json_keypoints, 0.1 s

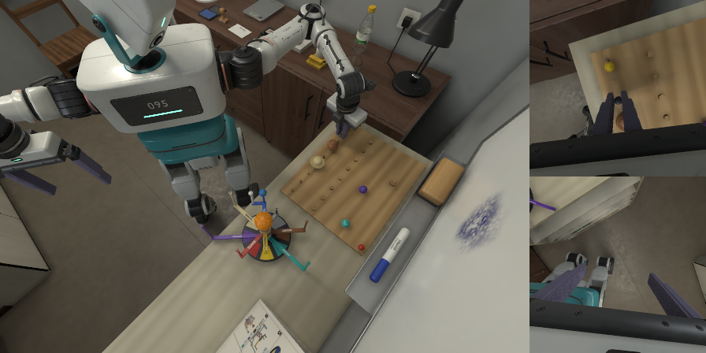R 283 -233 275, 0 0 -100, 0 -100 0, 128. L 133 561 60, -9 18 -98, 88 47 0, 15. Base. Camera 636 200 785, -47 5 -88, 19 98 -5
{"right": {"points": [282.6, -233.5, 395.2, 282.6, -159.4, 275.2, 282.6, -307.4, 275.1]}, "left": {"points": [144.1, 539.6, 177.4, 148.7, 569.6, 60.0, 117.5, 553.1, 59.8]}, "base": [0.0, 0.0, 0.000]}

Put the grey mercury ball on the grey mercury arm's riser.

{"right": {"points": [283.4, -233.7, 394.8, 283.3, -159.6, 274.9, 283.3, -307.6, 274.7]}, "left": {"points": [186.4, 512.9, 209.3, 183.6, 539.5, 91.9, 165.9, 530.0, 91.9]}}
